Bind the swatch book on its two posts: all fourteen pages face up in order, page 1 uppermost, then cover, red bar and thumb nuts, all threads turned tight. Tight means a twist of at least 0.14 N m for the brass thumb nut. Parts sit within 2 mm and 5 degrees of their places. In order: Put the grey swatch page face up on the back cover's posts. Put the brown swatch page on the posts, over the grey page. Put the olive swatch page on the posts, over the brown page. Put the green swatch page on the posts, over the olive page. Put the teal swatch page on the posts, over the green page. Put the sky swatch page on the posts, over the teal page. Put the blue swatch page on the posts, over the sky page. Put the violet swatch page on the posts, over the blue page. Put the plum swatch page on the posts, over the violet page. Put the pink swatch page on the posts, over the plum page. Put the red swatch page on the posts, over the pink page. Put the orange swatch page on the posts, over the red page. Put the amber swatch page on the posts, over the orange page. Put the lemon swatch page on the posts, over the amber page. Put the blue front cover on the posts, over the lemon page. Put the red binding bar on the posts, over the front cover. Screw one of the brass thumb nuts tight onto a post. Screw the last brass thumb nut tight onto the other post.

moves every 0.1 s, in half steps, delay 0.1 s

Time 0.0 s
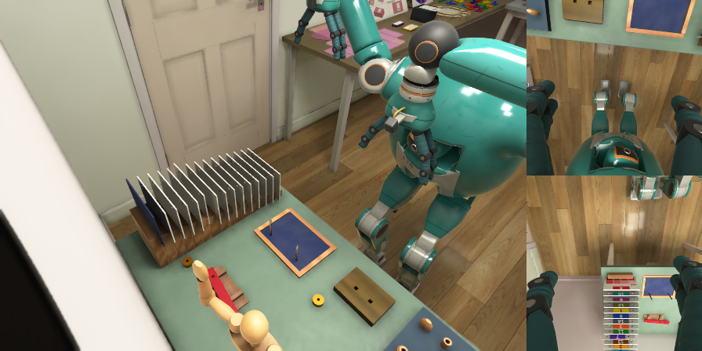C543 R537582466500600499567500426126t500425646i512574647m488574647e558554531 L568609379499600500433500574126t500575645i512426647m488426647e631564341

hold
R500496500 L500496500
R501484502e514480500 L500484500e491504494
R501470502e523460501 L501468502e487500492
R503458500498500501500e527446500 L503456500498500501500e489488495
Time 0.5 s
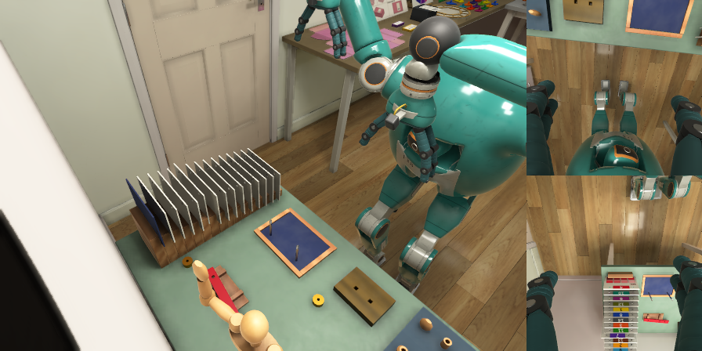C543 R537579466500600499567500426126t500425646i512574647m488574647e561550531 L568605379499600500433500574126t500575645i512426647m488426647e630564340

R503450500e526444499 L501448502e493478500
R502446503e522446497 L501446502e493472505
R501452502e513450498 L500452500500500500500e498470504
R501458502e510452503 L500458500e501468504
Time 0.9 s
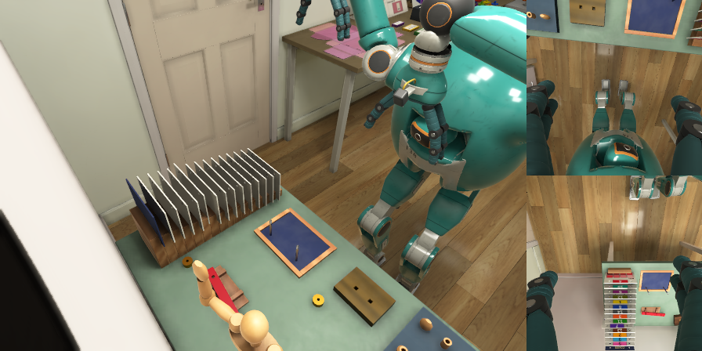C543 R538569466499600498567499426126t500425646i512574647m488574647e565541530 L569595379499600499433500574126t500575645i512426647m488426647e628560341

R501460502498500501500e508452504 L501458502e502464506
R501458502e510450503 L501458502498500501500e505462507
R501456502e511448502 L501456502e504462509
R501458502e511448502 L500458500e505462511
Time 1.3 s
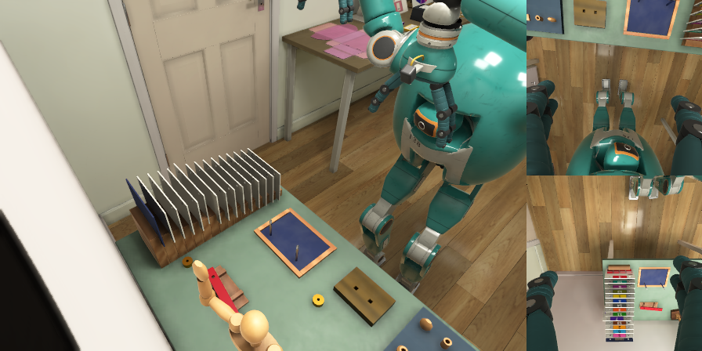C543 R538559467499600498567499426126t500425646i512574647m488574647e567530531 L569585380498600498433500574126t500575645i512426647m488426647e629552342

R500460500e510448503 L500460500e505462511
R499460498e510446500 L500460500e508462514
R499464498e510446500 L498464501e509464516
R498472497e507448500 L497476500502500499500e509472516
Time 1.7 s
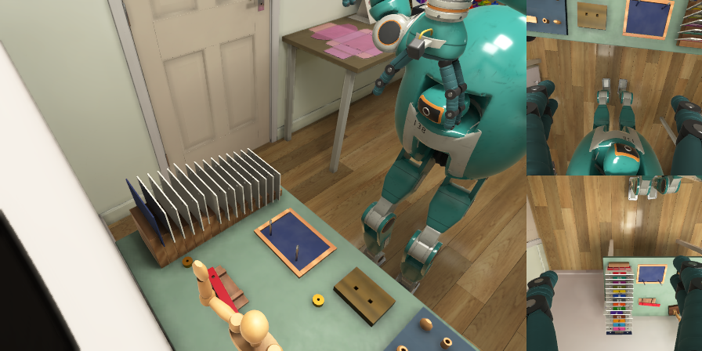C543 R538550467499600498567499426126t500425646i512574647m488574647e570518531 L569576380498600498433500574126t500575645i512426647m488426647e630544345

R495486496502500499500e503456498 L497490495503500498500e509482513
R492500496503500498500 L497504495e503498505
R494506495 L497510495502500499500e496510498
L497504500
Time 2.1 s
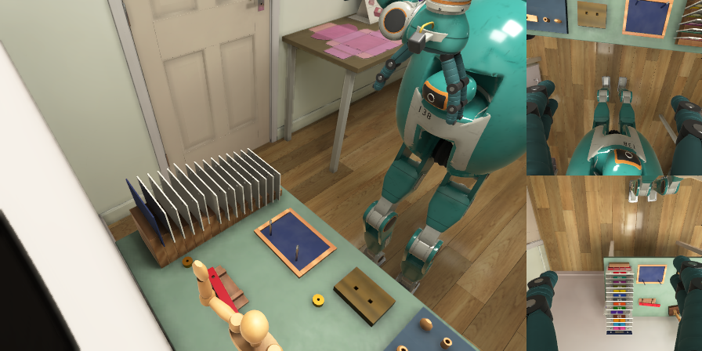C543 R537548466500600500567500426126t500425646i512574647m488574647e571509530 L569575379500600500433500574126t500575645i512426647m488426647e632540347

hold
hold
R501502502498498501500t500504500i500496500m500496500 L504502502500496500500t500496500i500504500m500504500
R499508498500494500500t500512500i500488500m500488500e484510509 L505510504500488500500t500495500i500505500m500505500e509490499
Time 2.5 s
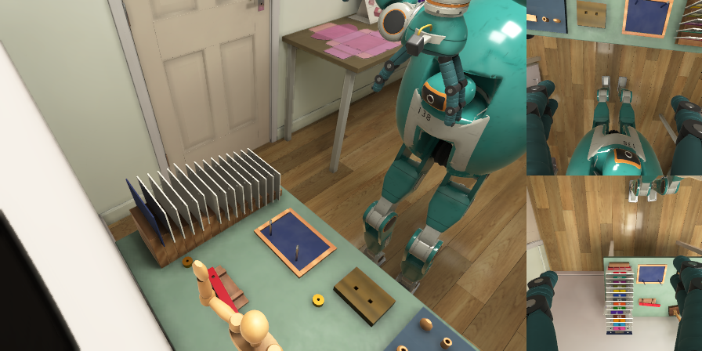C543 R537548466500600499567500426126t500426646i512573647m488573647e570510530 L569575379499600500432500573126t500574646i512427647m488427647e631541347

R498516497500488500500e474516509 L506522508500480500500t500495500i500505500m500505500e513484498
R497522495500484500500t500510499i500489499m500489499e473516510 L509528513498472501500t500497501i500502501m500502501
R498520497500486500500t500507499i500490499m500490499e476516507 L513538515500466500500t500490503i500508502m500508502
R499510496498490501500t500506500i500489500m500489500e483512504 L513538515500464500500t500498501i500502501m500502501
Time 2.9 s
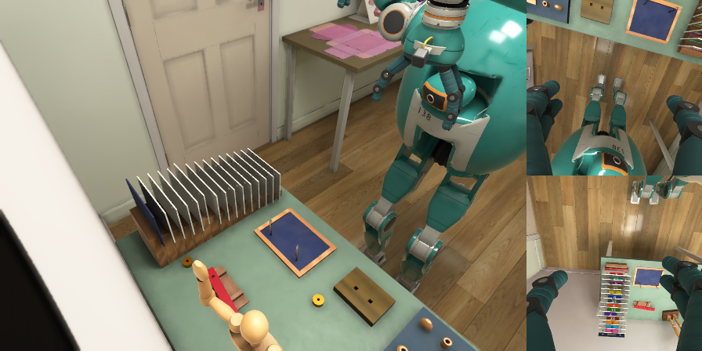C543 R536552465500600499574500433102t500439645i512558647m488558647e565513531 L570581382499600500419499558119t500568647i512432648m488432648e634539346

Rt500506500i500488500m500488500e490508503 L512542514500464500500t500493502i500507501m500507501
Rt500506500i500487500m500487500 L510536515500464500500t500489502i500509502m500509502
R501498502t500507500i500488500m500488500 L512538516500464500500t500502499i500498499m500498499
Rt500508500i500488500m500488500 L513540518500464500500t500507497i500494498m500494498
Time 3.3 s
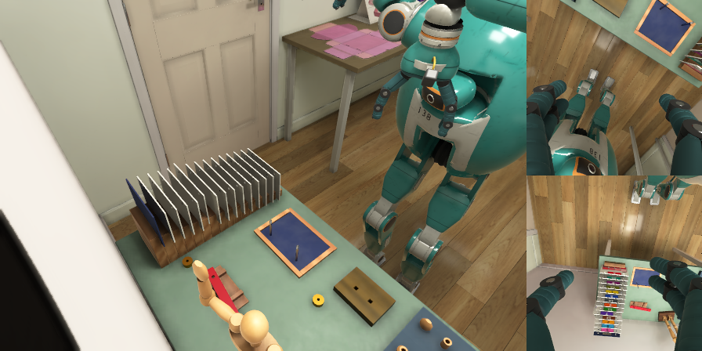C543 R536553464499600499576500434083t500445645i512546646m488546646e563514532 L573589384499600500407499537103t500559649i512440649m488440649e634541345

Rt500509500i500488500m500488500 L513540515500464500500
Rt500509500i500488500m500488500 L513540515500464500500
Rt500509500i500488500m500488500 L512538516500464500500
Rt500509500i500488500m500488500 L512538516500464500500
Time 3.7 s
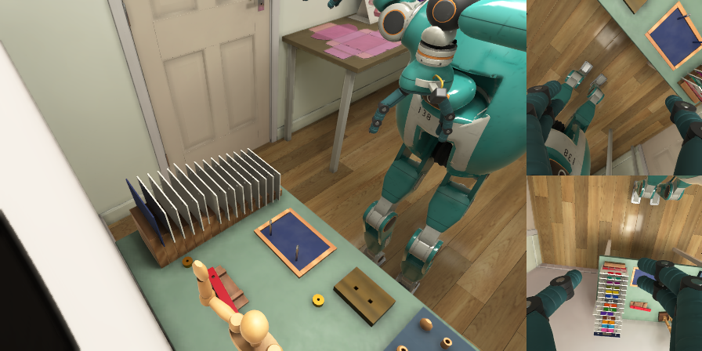C543 R536553464499600499576500434057t500456646i512531647m488531647e563514532 L576599388499600499400499507119t500569646i512433647m488433647e635544343

Rt500512500i500488500m500488500 L510540515500464500500e495518496
Rt500512500i500488500m500488500 L512540514500464500500e494522495
Rt500512500i500488500m500488500 L512538516500464500500e495516496
Rt500512500i500495500m500495500 L513540515500464500500e494510499
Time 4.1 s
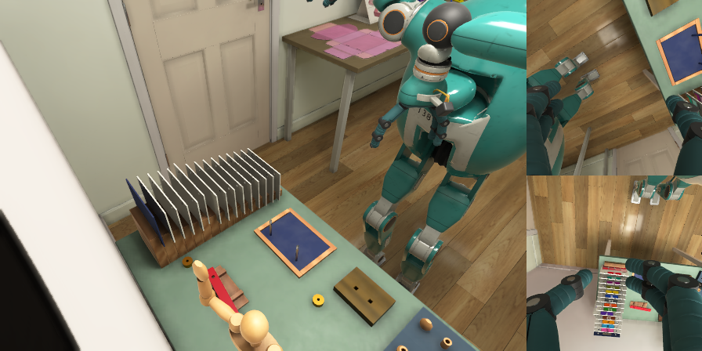C543 R536553464500600499576500434030t500470646i512517647m488517647e563514532 L578608392500600499402499480119t500569645i512432647m488432647e634547342

Rt500512500i500495500m500495500 L512538516500464500500
Rt500512500 L513540515502464499500
Rt500502499i500497499m500497499 L510540515500464500500
Rt500510496i500490497m500490497 L510540515500464500500
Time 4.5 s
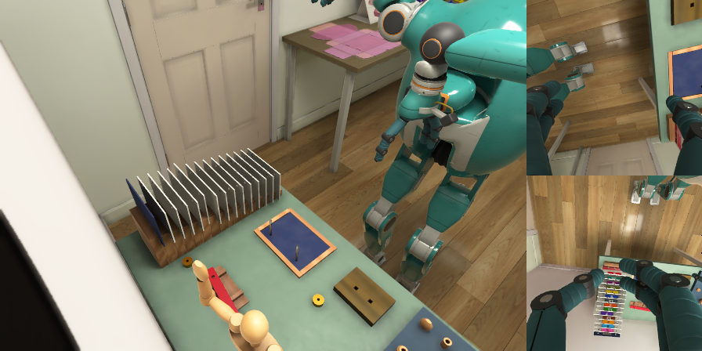C543 R536553464499600499576500434013t500482646i512513647m488513647e563514532 L581617395500600499411499454120t500569645i512432647m488432647e632550342

Rt500503500i500499500m500499500 L512538516500466500500
Rt500510497i500494498m500494498 L512534514500470500500
Rt500498502i500504501m500504501 L509526509500478500500
Rt500501500i500500499m500500499 L503516505500486500500
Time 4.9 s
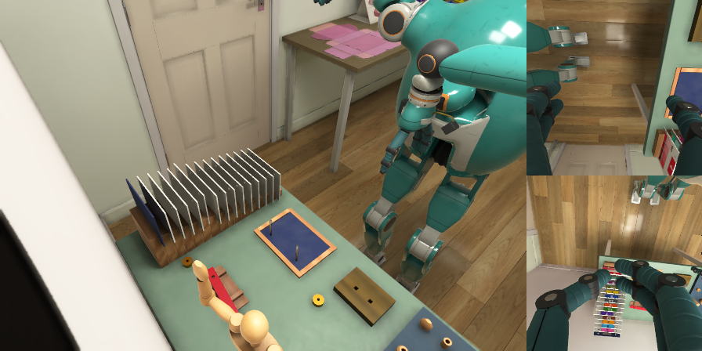C543 R536553464499600499576500434002t500488644i512508645m488508645e563514532 L583624398500600499422500437120t500569645i512432647m488432647e631552343

Rt500498502i500504501m500504501 L502506503500492500500
Ri500503501m500503501
L500500500
hold
hold
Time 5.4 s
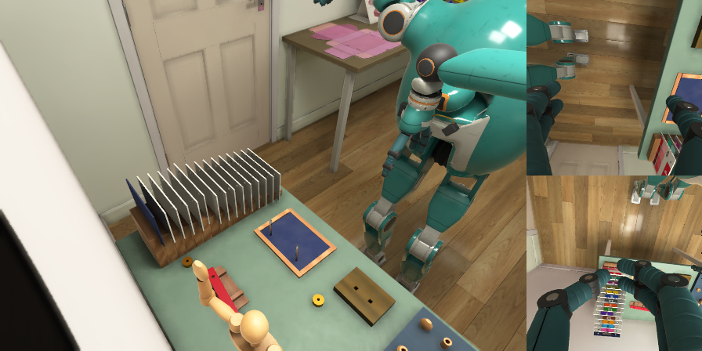C543 R536553464499600499576500434008t500487645i512512646m488512646e563514532 L583625398500600499426499433120t500569645i512432647m488432647e630553343

R498500501
R496502505
R491504509497500500500e501502509
R488504514e502504513
R484506519496498501500e500510517
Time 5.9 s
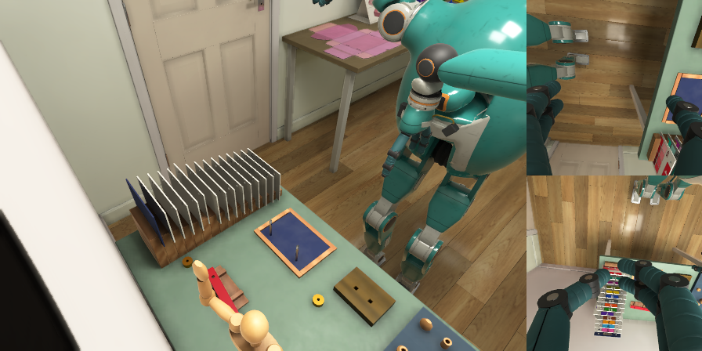C543 R535553466500600498576499434008t500487645i512512646m488512646e563515534 L583625398500600499426499433120t500569645i512432647m488432647e630552343

R479512522494498502500e496516522
R477514523493498500500e496518525
R474516526493496500500e495520528
R473522527493494500500e491526529
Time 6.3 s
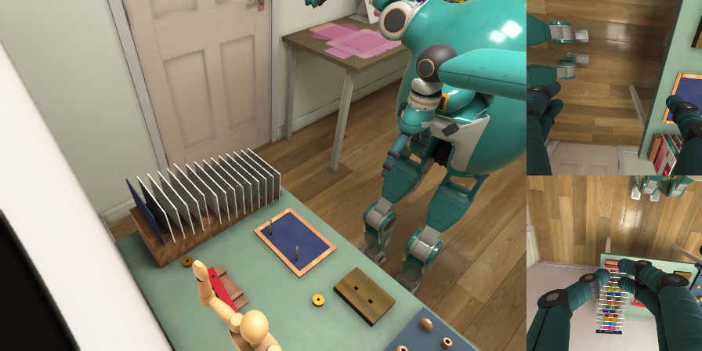C543 R531555470499600494576497435008t500487645i512512646m488512646e563518538 L583625398500600499426499433120t500569645i512432647m488432647e630552343

R471526525493494500500e489530530
R471532525492492499500e489532530
R472538523492488499500e486536529
R471544518492486499500
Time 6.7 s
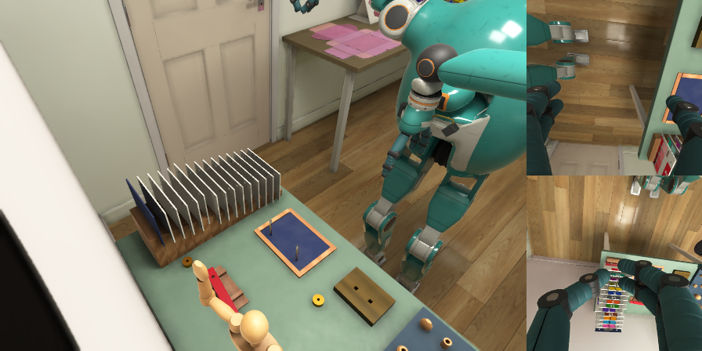C543 R524562476501599487580492441008t500487645i512512646m488512646e560527546 L583625398500600499426499433120t500569645i512432647m488432647e630552343

R474548511492484499500
R479552505493482497500e476542517
R482556498494478499500e469546515
R485560489494474499500e466546507
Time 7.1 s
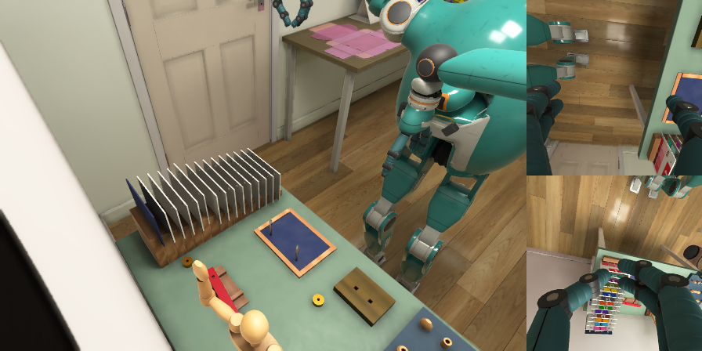C543 R519573478504598481587487452008t500487645i512512646m488512646e554536550 L583625398500600499426499433120t500569645i512432647m488432647e630552343

R489560481494472499500e466542500
R495562472494470499500e464542494
R498556467496468501500e463536489
R505556462498464501500e462530481
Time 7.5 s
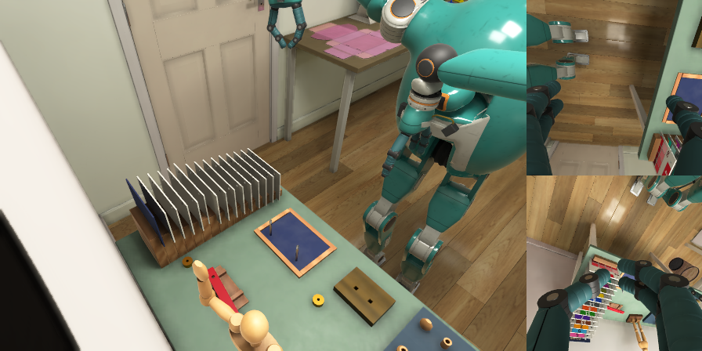C543 R516585474509597478594485470008t500487645i512512646m488512646e548543550 L583625398500600499426499433120t500569645i512432647m488432647e630552343

R508554460500462503500
R511554457501462504500 L500502500
R515544455499462506500e468514469
R519542457502462506500e470504465
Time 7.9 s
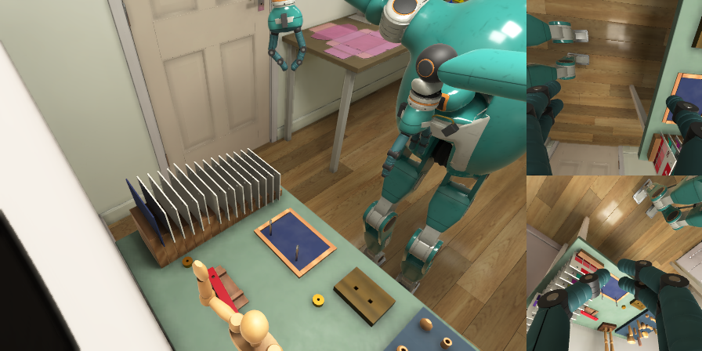C543 R518598464513597481599487501008t500487645i512512646m488512646e538550543 L583625398500600499426499433120t500569645i512432647m488432647e630552343

R521540458503458508500e471500462
R521536461504458509500e474496460
R518530467504464509500e480492465
R517526473504466509500e483490466
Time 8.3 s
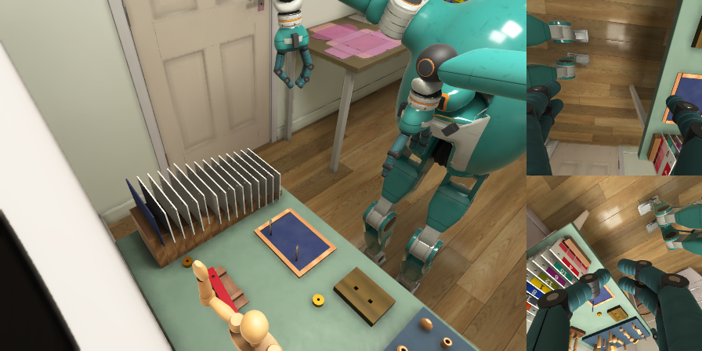C543 R522605457512598487596492526008t500487645i512512646m488512646e534550537 L583625398500600499426499433120t500569645i512432647m488432647e630552343

R517522478506468508500e487486468
R513516481507470510500e488482466
R511514485507472510500e490486473
R509512489506476508500e494484475
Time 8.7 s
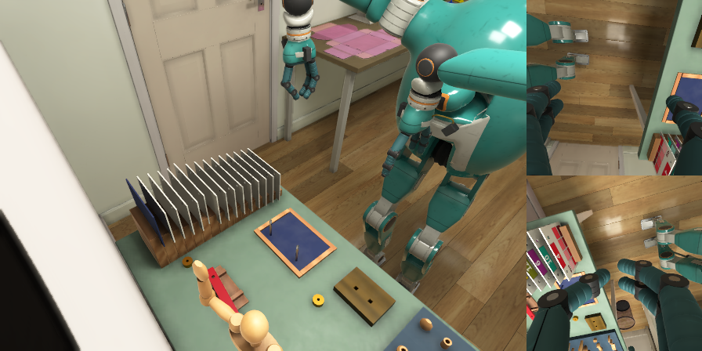C543 R526610451507600494586497551008t500487645i512512646m488512646e530546528 L583625398500600499426499433120t500569645i512432647m488432647e630552343

R507512493505480507500e498482480
R505508494503482508500e500484486
R505506497503486505500e498490484
R503504498502490503500
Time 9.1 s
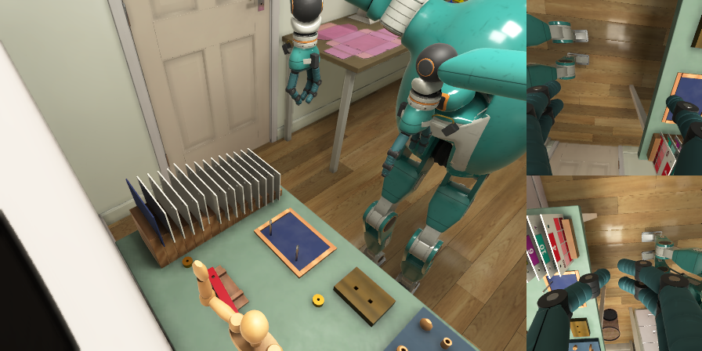C543 R527613449502600498577500564008t500487645i512512646m488512646e529543524 L583625398500600499426499433120t500569645i512432647m488432647e630552343

R502502499502494503500
R502500499501496502500
hold
hold
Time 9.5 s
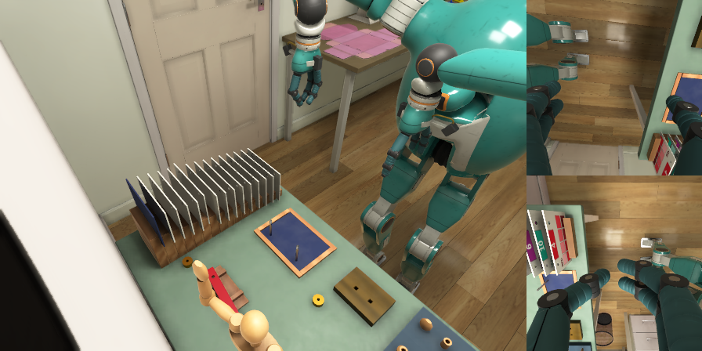C543 R527613449500600500574500567008t500487645i512512646m488512646e529542523 L583625398500600499426499433120t500569645i512432647m488432647e630552343

B501500500
B508499499
B520498497
B533497496
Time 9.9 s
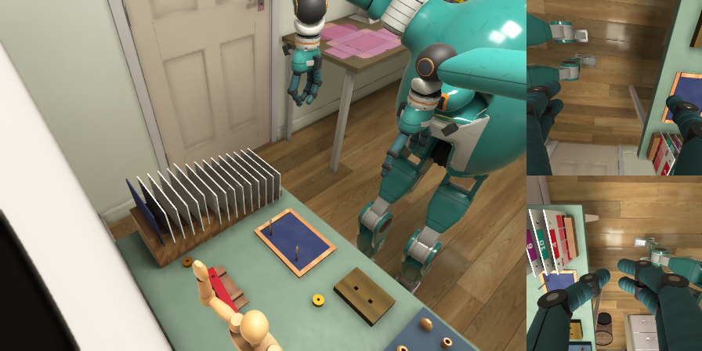C543 R525612448500600500575501567008t500487645i512512646m488512646e526542521 L581625397499600499425499433120t500569645i512432647m488432647e627552341

B544495495
B553494494
B559493492
B561493492
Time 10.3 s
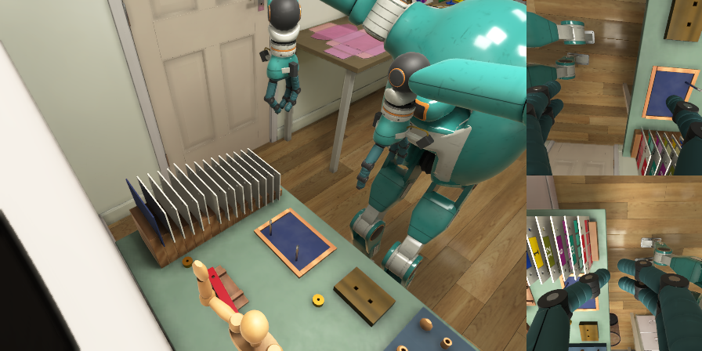C543 R506613437500600500576500565008t500487645i512512646m488512646e509542510 L561625385500600499424499435120t500569645i512432647m488432647e607552328

B561493492
B558494493
R500500500 B552495494
B543496495
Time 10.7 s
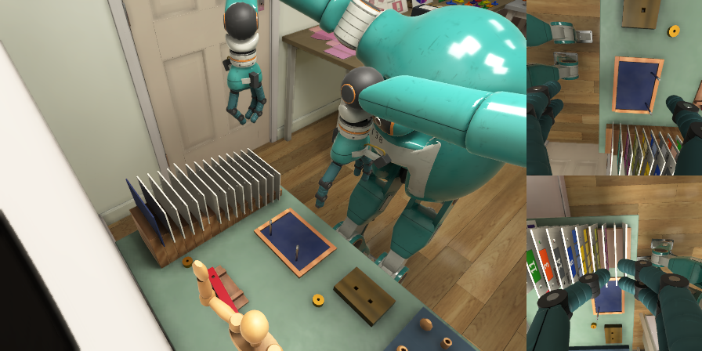C543 R486613426500600500577500564008t500487645i512512646m488512646e494542501 L540625373500600500423500436120t500569645i512432647m488432647e588552317

B532496496
B519498497
hold
hold
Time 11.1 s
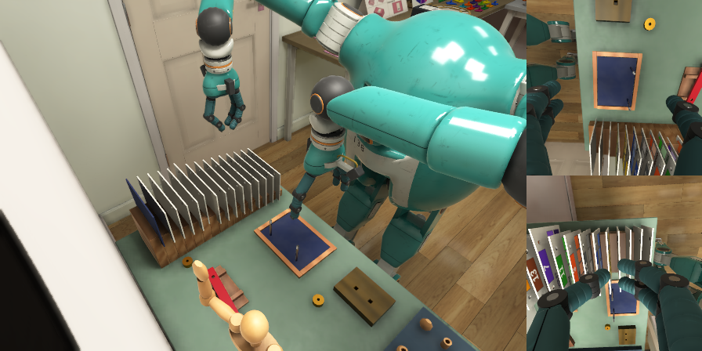C543 R476613420501600500578500563008t500487645i512512646m488512646e482542494 L529625367500600500422500437120t500569645i512432647m488432647e574552309

hold
hold
hold
hold
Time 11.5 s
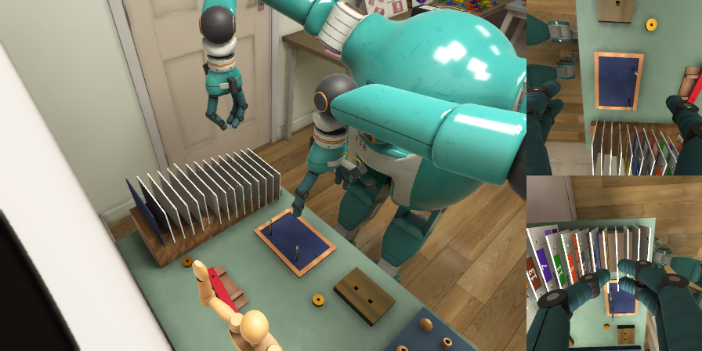C543 R477613421500600500578500563008t500487645i512512646m488512646e482542494 L530625367500600499422499437120t500569645i512432647m488432647e574552309

hold
hold
hold
hold
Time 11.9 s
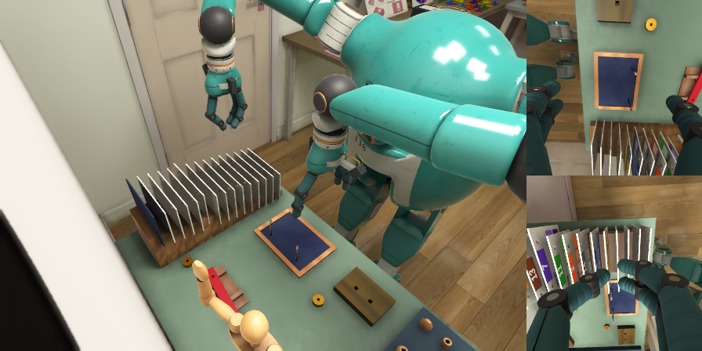C543 R477613421500600500578500563008t500487645i512512646m488512646e482542494 L530625367500600499422499437120t500569645i512432647m488432647e574552309

R491508494 L498506501
R481516487 L495514503
R464532474500502500500 L490528507
R450544464 L485540510
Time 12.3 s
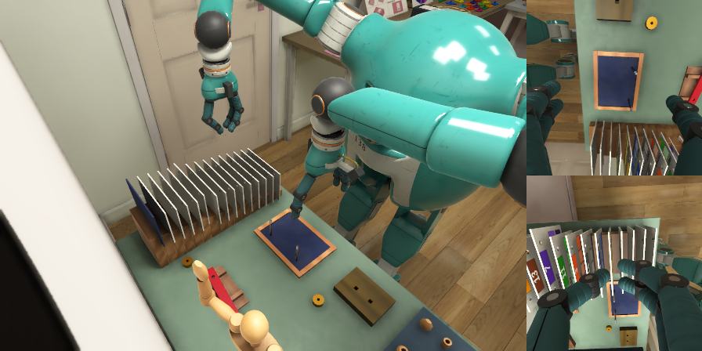C543 R474615419500600500578500563008t500487645i512512646m488512646e481543493 L529627368500600499422499437120t500569645i512432647m488432647e573553310

R448554465500502500500 L484548512
R458556471 L485548513
R473552483 L485548513
R487546492 L483550514
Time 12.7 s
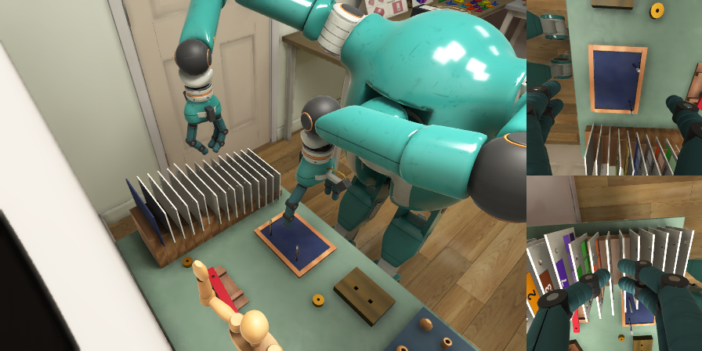C543 R463628412501600500579499562008t500487645i512512646m488512646e476548482 L526639371500600499422500437120t500569645i512432647m488432647e567561313

R496534498 L483550514
R500520500e498502494 L485550513
R503510500e500496497 L485546513
L486542512
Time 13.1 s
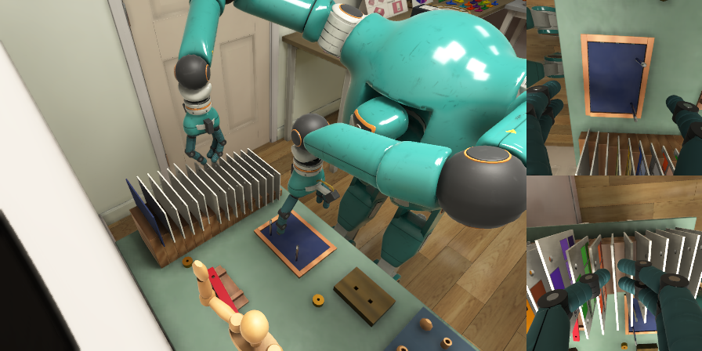C543 R463633411500600500579500562008t500487645i512512646m488512646e475549480 L522648373500600499422500437120t500569645i512432647m488432647e564567316

R500500500 L490532510
L493520505
hold
L498502501
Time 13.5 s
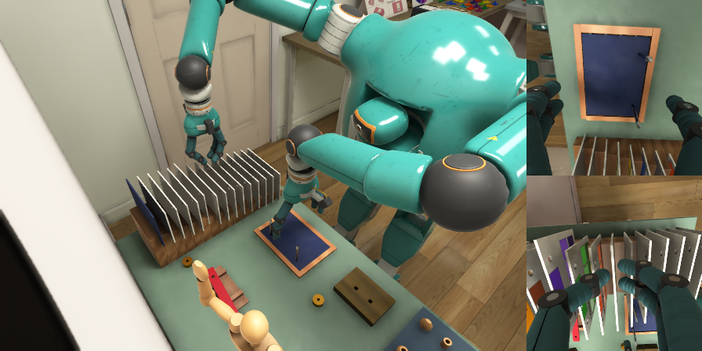C543 R463634411500600500579500562008t500487645i512512646m488512646e475549480 L520654375500600499422500437120t500569645i512432647m488432647e561572318

hold
L500500500502498499500
hold
L500500500500500500500
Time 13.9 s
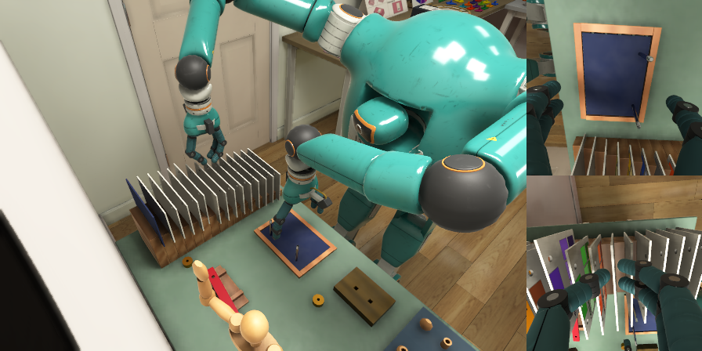C543 R463634411500600500579500562008t500487645i512512646m488512646e475549480 L520654375500600500423500437120t500569645i512432647m488432647e561572318

L500500500
R500508500
R498516501
R498522501
R500522500
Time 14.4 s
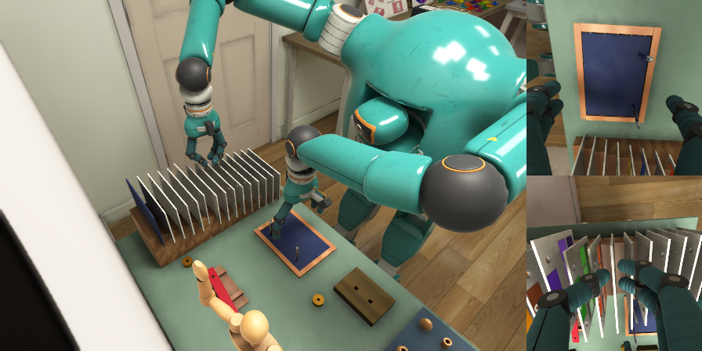C543 R463636412500600500579500562008t500487645i512512646m488512646e474550480 L520654375500600500422500437120t500569645i512432647m488432647e561572318

R500518500
R500512500
R500508500
hold
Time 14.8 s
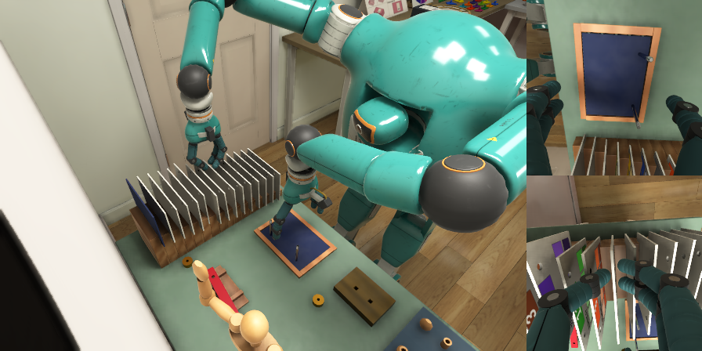C543 R463639412500600500579500562007t500488645i512512646m488512646e474551479 L520654375500600500422500437120t500569645i512432647m488432647e561572318

hold
hold
Rt500504500i500496500m500496500
hold
Ri500496500m500496500
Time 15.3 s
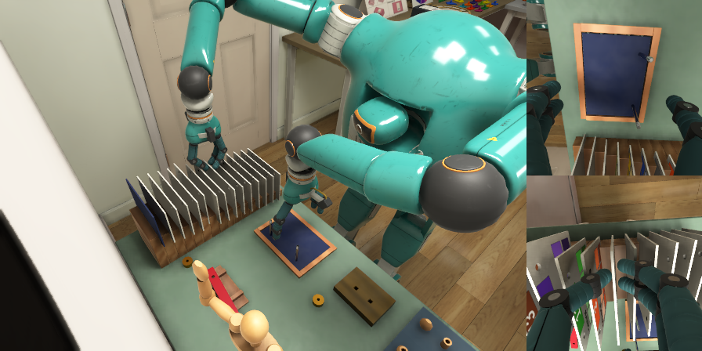C543 R463639412500600500579500562002t500490645i512510646m488510646e474551479 L520655375500600500422500437120t500569645i512432647m488432647e561572318

Rt500504500i500495500m500495500
Rt500499500i500499500m500499500
Rt500510496i500493497m500493497
Rt500519489i500486492m500486492
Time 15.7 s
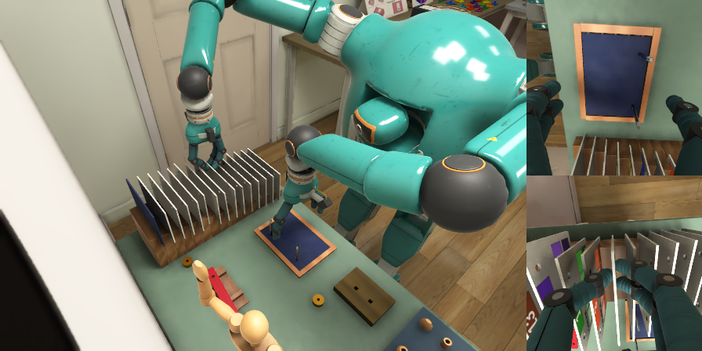C543 R463639412500600500579500562001t500490646i512508647m488508647e474551479 L520654375500600500422500437120t500569645i512432647m488432647e561572318

Rt500526484i500481489m500481489
Rt500524485
Rt500524485i500481490m500481490
R500496500
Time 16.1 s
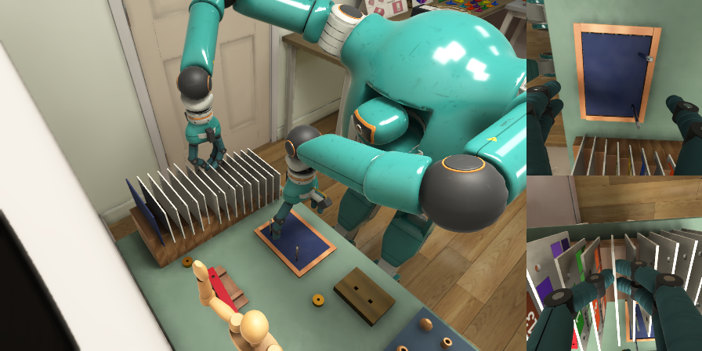C543 R463640412500600500579500562000t500493644i512507646m488507646e474551479 L520654375500600500422500437120t500569645i512432647m488432647e561572318

R500488500
R500472497
R500454497
R502432496
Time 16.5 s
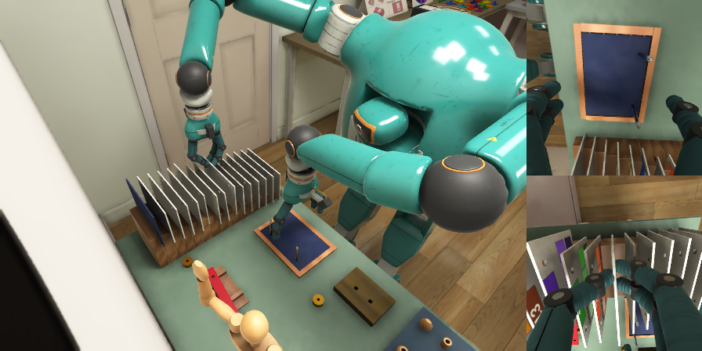C543 R463634411500600500579500562000t500493644i512507646m488507646e475549480 L520654375500600500422500437120t500569645i512432647m488432647e561572318

R506414491
R509404489e513466505
R509400489e514462500 L500498500
R508412484502502496500 L498492501498502504500
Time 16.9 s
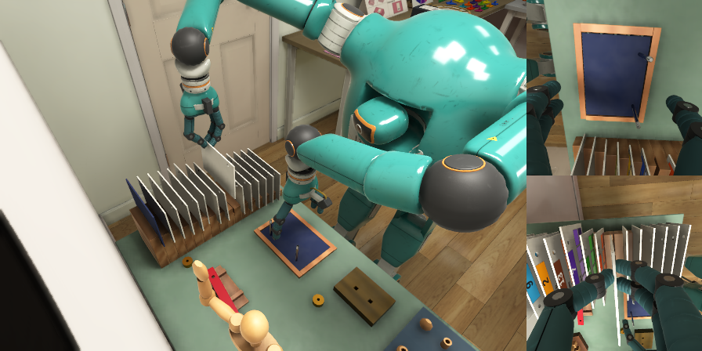C543 R464616410500600500579500562000t500493644i512507646m488507646e477544482 L520654375500600500422500437120t500569645i512432647m488432647e561572318

R510436480507502490500 L498484504494502512500
R510466476513504484500 L495470506488504518500
R511498470515506477500 L494458509483506524500
R512522469519508472500 L494452512481506528500
